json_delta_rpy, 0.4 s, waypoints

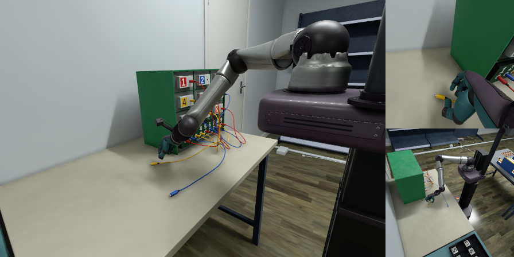R 600 95 47, 34 38 -86, 78 -62 3, 11, tips 17 28 107, 18 66 108, 6 44 74, -10 40 66, -22 39 60. Base. Camera -9 576 418, 61 -73 -31, -77 -63 -3

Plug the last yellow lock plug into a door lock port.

{"arm": {"position": {"x": 21.7, "y": 9.8, "z": -47.2}, "rotation": {"roll": 0.3, "pitch": -0.2, "yaw": 4.8}, "thumb": {"thumb_x": -0.4, "thumb_y": -0.8, "thumb_z": 0.0}, "index": {"index_x": 0.1, "index_y": 0.3, "index_z": -0.6}, "middle": {"middle_x": 0.0, "middle_y": 0.4, "middle_z": -0.3}, "ring": {"ring_x": 0.0, "ring_y": 0.1, "ring_z": 0.0}, "little": {"little_x": 0.4, "little_y": 0.5, "little_z": -0.3}}, "base": {"forward": 0.1, "left": 0.0, "turn_left": 0.0}}
